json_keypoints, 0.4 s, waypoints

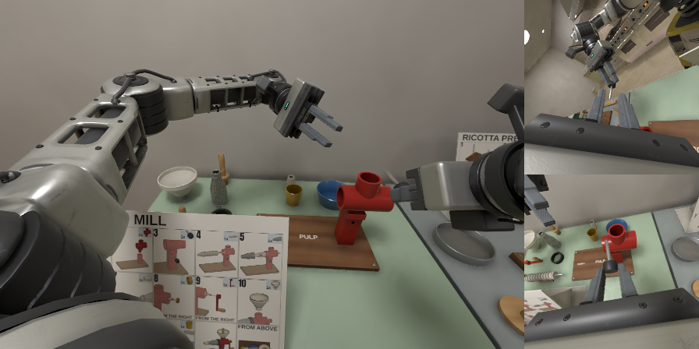R 441 52 296, 52 49 -70, 68 -73 -1, 24. L 465 204 345, -28 -94 -21, -28 29 -91, 23. Base. Head 41 34. Camera 107 58 500, 63 54 -56, 66 -75 0
{"right": {"points": [378.5, -6.5, 379.8, 425.9, 68.2, 295.9, 455.7, 36.4, 295.7]}, "left": {"points": [498.6, 316.8, 369.9, 458.9, 210.8, 324.7, 471.2, 198.2, 364.3]}, "base": [0.0, 0.0, 0.000], "head": [0.716, 0.592]}

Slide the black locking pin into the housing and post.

{"right": {"points": [407.7, 3.6, 218.2, 456.6, 78.2, 137.4, 468.8, 62.9, 133.1]}, "left": {"points": [489.3, 345.1, 351.7, 449.1, 239.3, 306.4, 461.4, 226.5, 345.9]}}
